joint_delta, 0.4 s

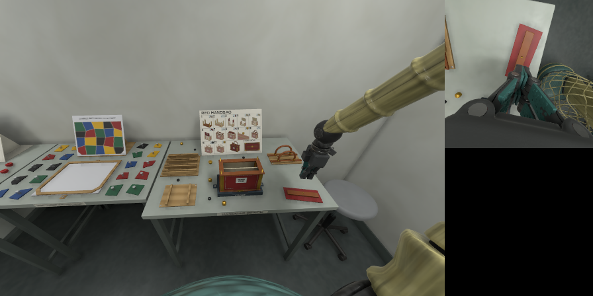R joints 168 30 -25 127 -39 -33 112, 488 -516 145, 1 -1 -100, -94 35 -1, 0. Torso joints 605. Base. Camera 134 -22 648, 78 -21 -59, -26 -97 0

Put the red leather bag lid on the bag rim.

R486508487497495518495540 B500500500
